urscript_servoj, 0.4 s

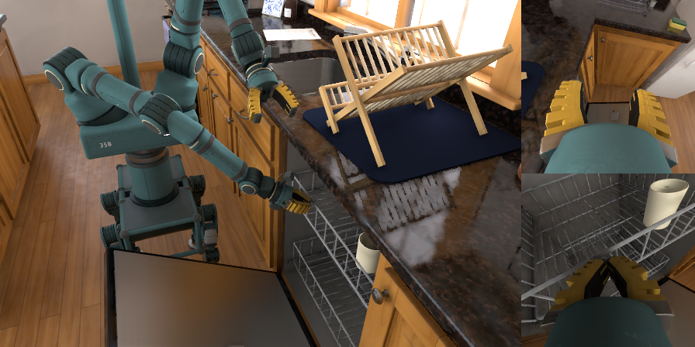R joints -36 109 14 49 153 21 -14, 501 455 665, 38 82 -43, 91 -43 0, 0. L joints -34 20 -51 117 147 16 22, 627 295 1072, 86 3 -50, 4 -100 0, 61. Torso joints 50. Camera 1370 12 1448, -78 26 -56, 32 95 -1
servoj([-0.6267, 1.8997, 0.2470, 0.8480, 2.6689, 0.3728, -0.2514]) # right
rq_move(255) # right
servoj([-0.5999, 0.3495, -0.8867, 2.0356, 2.5733, 0.2732, 0.3807]) # left
rq_move(76) # left
set_torso([0.050])

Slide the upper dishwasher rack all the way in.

servoj([-0.6583, 1.9675, 0.2857, 0.6990, 2.6202, 0.2955, -0.2135]) # right
servoj([-0.5972, 0.3494, -0.8847, 2.0352, 2.5714, 0.2739, 0.3820]) # left
rq_move(79) # left
